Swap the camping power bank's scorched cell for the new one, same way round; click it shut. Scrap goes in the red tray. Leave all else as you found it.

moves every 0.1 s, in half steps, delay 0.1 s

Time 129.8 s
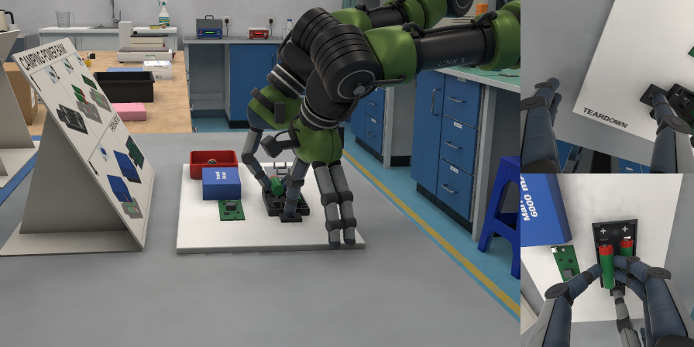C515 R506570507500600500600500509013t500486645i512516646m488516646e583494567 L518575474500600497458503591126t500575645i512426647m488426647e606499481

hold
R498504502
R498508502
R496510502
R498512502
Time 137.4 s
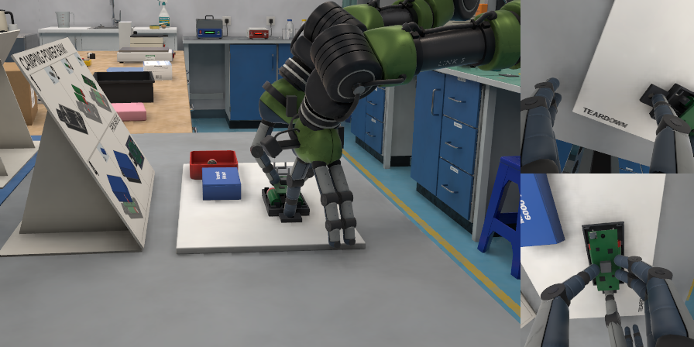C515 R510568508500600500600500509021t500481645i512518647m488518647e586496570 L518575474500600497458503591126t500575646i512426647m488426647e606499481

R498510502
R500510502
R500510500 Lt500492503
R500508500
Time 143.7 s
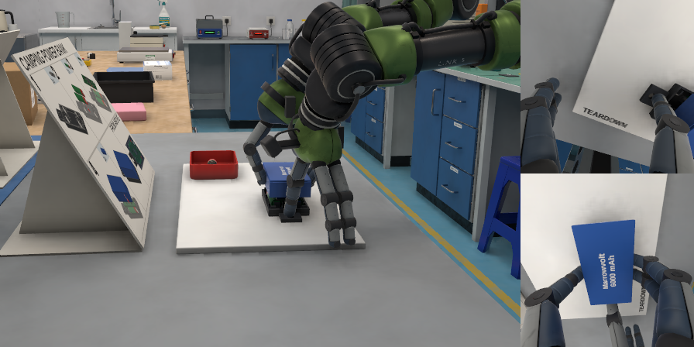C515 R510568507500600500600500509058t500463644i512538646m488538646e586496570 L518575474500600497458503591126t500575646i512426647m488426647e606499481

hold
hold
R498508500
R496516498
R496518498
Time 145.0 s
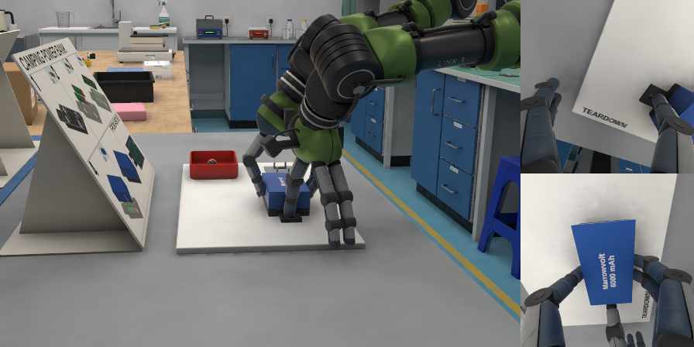C515 R509572507500600500600500509058t500463644i512538646m488538646e585495568 L518575474500600496458503591126t500575645i512426647m488426647e606499481

hold
hold
hold
R500518500 L504506498
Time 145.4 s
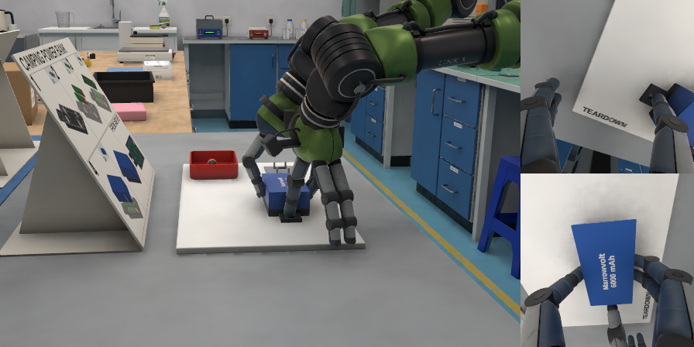C515 R509573507500600500600500509058t500464644i512539646m488538646e584495568 L518575474500600496458504591126t500575646i512426647m488426647e606499481

R500512500 L502492496
R500506500 L502476490t500493502
R502500500 L500462484
R502494500 L501456478t500496501
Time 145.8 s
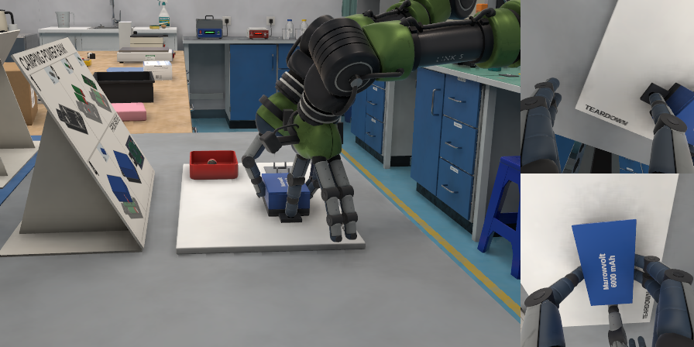C515 R509573507500600500600500509058t500464644i512539646m488539646e584495568 L519573473503600494458507590126t500570648i512426647m488426647e606499481

R502490500 L501460476t500504498
R502488498 L502474482t500507498
R502490500 L504486490t500506498
hold
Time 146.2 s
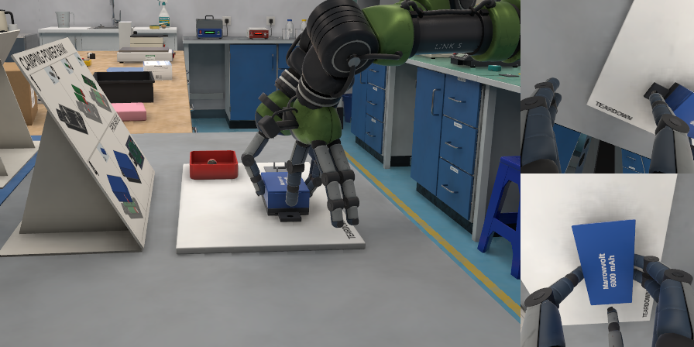C515 R509572507500600500600500509058t500464644i512539646m488538646e585495569 L518568469503600492458509590126t500573646i512426647m488426647e607499481

hold
hold
hold
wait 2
R502506502
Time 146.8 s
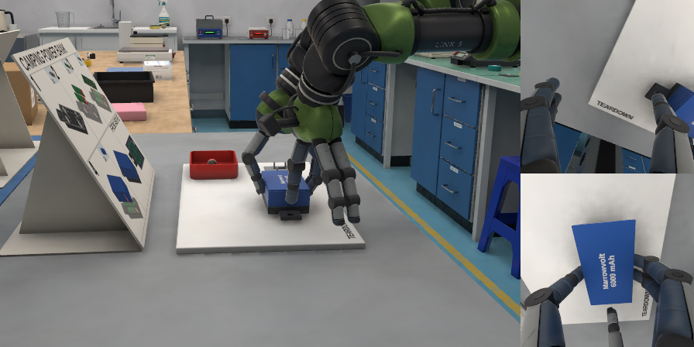C515 R509571507500600500600500509058t500464644i512539646m488538646e585495569 L519567469504600492458509590126t500575646i512426647m488426647e607499481

R502510502t500519496i500484498m500484498
R502510502t500507499i500495500m500494500
Rt500499500i500501500m500501500
Rt500498500i500502500m500502500
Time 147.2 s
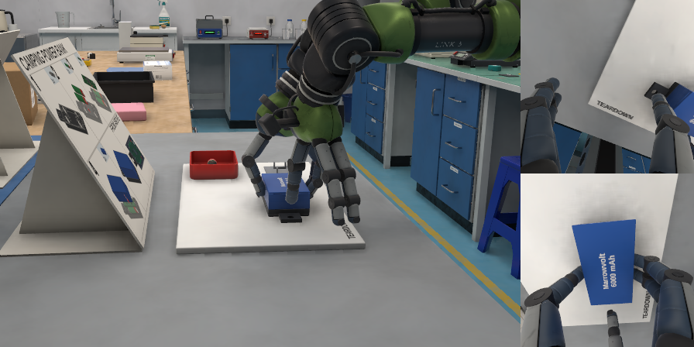C515 R509572507500600500600500509059t500463644i512540646m488539646e585495569 L519567469504600492458509590126t500575646i512426647m488426647e607499481

Rt500497500i500503500m500503500
Rt500496500i500504500m500504500
Rt500493501i500504500m500504500
Rt500495501i500502500m500502500
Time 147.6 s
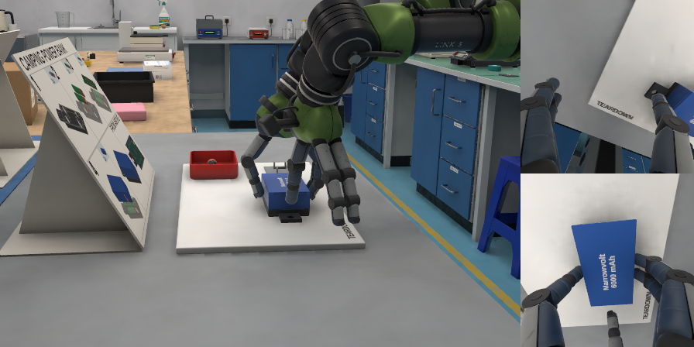C515 R509573507500600500600500509067t500459644i512543646m488543646e585495569 L519567469504600492458509590126t500575646i512426647m488426647e606499481

hold
hold
R502496500t500496500i500504500m500504500 L502496500
R502474500t500494500i500506500m500506500 L502478492
R502448502 L503458480
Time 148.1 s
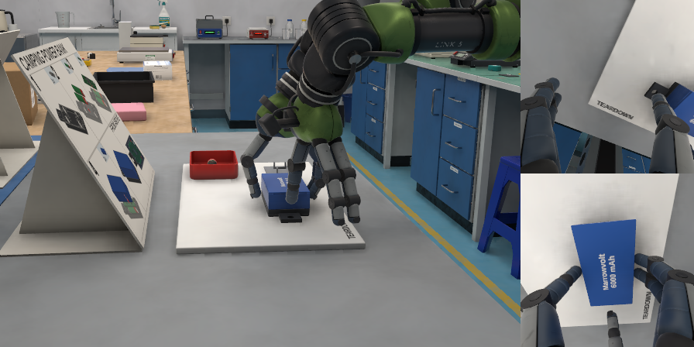C515 R509573507500600500600500509076t500453645i512546646m488546646e585495569 L519567469504600492458509590126t500575646i512426647m488426647e607499481

R500416516 L505432468
R499396530i500501500 L505418460
R499400538 L505418462
R501416536 L505430468
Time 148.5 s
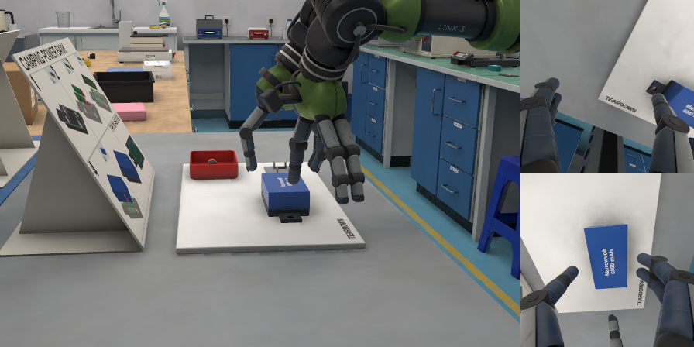C515 R508560509500600500600500508083t500449645i512550646m488550646e587496571 L519557464503600492458509590126t500575646i512426647m488426647e606499481

R501448526 L505454480
hold
hold
R502496504
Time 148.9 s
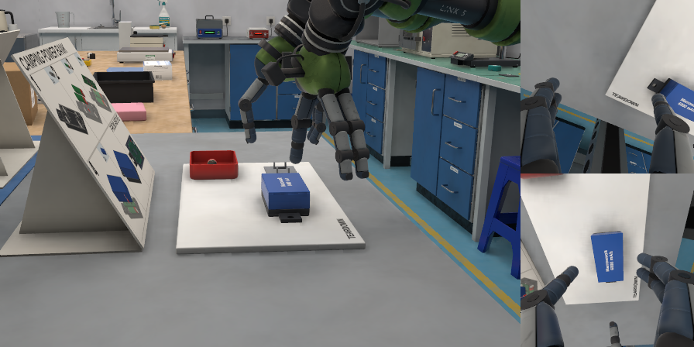C515 R508552513500600500600500509083t500449645i512550646m488550646e589497574 L519550461503600492458509590126t500575646i512426647m488426647e605499481

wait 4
R504498502
hold
hold
R504498502500502500500
hold
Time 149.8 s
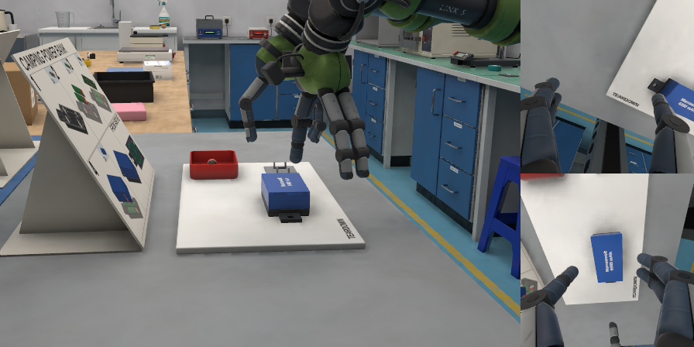C515 R509551513500600500600500509083t500449645i512550646m488550646e589497574 L519550460504600492458509590126t500575646i512426647m488426647e605499481

hold
R502498500500500500500
hold
hold
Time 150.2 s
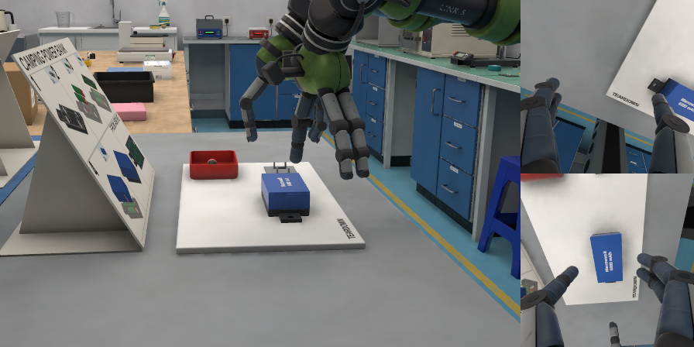C515 R509551513500600500600500508083t500449645i512550646m488550646e589497574 L519550460504600492458509590126t500575646i512426647m488426647e605499481

hold
hold
hold
hold
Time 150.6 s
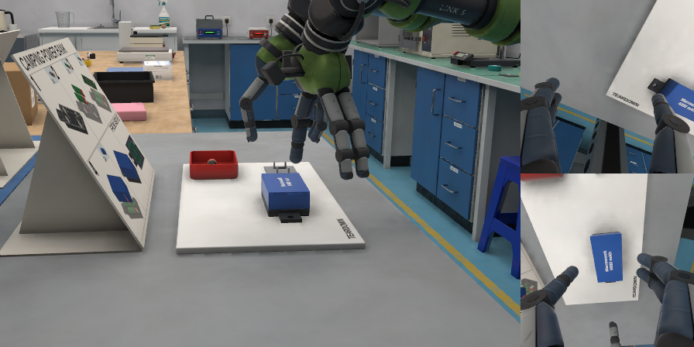C515 R509551513500600500600500508083t500449645i512550646m488550646e589497574 L519550460504600492458509590126t500575646i512426647m488426647e605499481

done
